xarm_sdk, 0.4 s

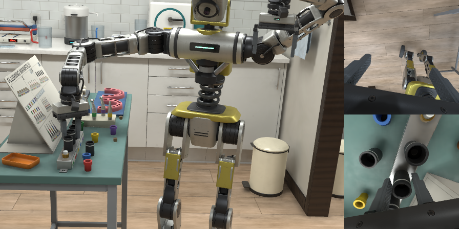R 510 -370 63, 0 0 -100, 78 -62 0, 38. L 338 272 390, 0 0 -100, 0 -100 0, 110. Base. Camera 1832 334 626, -92 -24 -30, -27 96 5
right.set_servo_cartesian([509.9, -370.3, 63.2, 179.8, 0.1, 51.5])
right.set_gripper_position(293)
left.set_servo_cartesian([337.6, 272.2, 389.5, 180.0, 0.0, 0.1])
left.set_gripper_position(850)
base.move(0.0, 0.0, 0.0)

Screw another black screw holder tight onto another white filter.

right.set_servo_cartesian([510.0, -370.6, 62.9, 179.7, 0.1, 106.9])
base.move(-0.1, 0.0, 0.0)
